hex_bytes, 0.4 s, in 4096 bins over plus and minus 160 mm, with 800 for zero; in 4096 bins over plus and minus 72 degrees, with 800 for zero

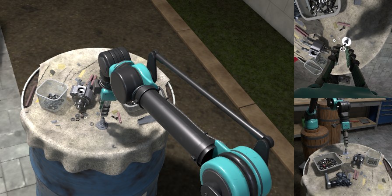R -51 917 891, -12 97 20, 19 22 -96, 19. Camera 1009, 7 69 72, 99 -11 0

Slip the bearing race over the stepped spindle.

81884191B8057F5801E2B
